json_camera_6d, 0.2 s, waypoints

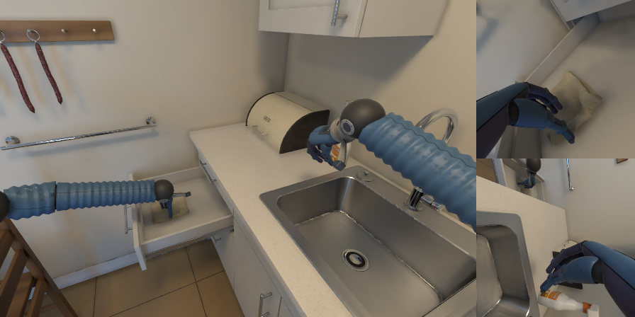R 274 4 714, 39 54 74, -67 -38 64, 18, tips 15 25 144, 23 58 142, 6 58 142, -11 58 138. L -326 247 1096, -3 83 55, 41 51 -76, 48, tips 15 -11 144, 23 -73 142, 6 -74 142, -11 -74 138. Camera 1457, 0 -86 -51
{"right": {"position": [0.274, 0.004, 0.714], "rotation": [-0.627, 0.748, -0.217, -0.673, -0.379, 0.636], "gripper": 0.018, "thumb": [0.015, 0.025, 0.144], "index": [0.023, 0.058, 0.142], "middle": [0.006, 0.058, 0.142], "ring": [-0.011, 0.058, 0.138]}, "left": {"position": [-0.326, 0.247, 1.096], "rotation": [0.914, -0.201, 0.353, 0.405, 0.513, -0.757], "gripper": 0.048, "thumb": [0.015, -0.011, 0.144], "index": [0.023, -0.073, 0.142], "middle": [0.006, -0.074, 0.142], "ring": [-0.011, -0.074, 0.138]}}

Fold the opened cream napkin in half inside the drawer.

{"right": {"position": [0.274, 0.004, 0.714], "rotation": [-0.627, 0.748, -0.217, -0.672, -0.378, 0.636], "gripper": 0.018, "thumb": [0.014, 0.025, 0.144], "index": [0.023, 0.059, 0.142], "middle": [0.006, 0.058, 0.142], "ring": [-0.011, 0.058, 0.137]}, "left": {"position": [-0.326, 0.267, 1.107], "rotation": [0.914, -0.207, 0.350, 0.406, 0.518, -0.753], "gripper": 0.047, "thumb": [0.015, -0.010, 0.144], "index": [0.023, -0.072, 0.142], "middle": [0.006, -0.074, 0.142], "ring": [-0.011, -0.073, 0.138]}}
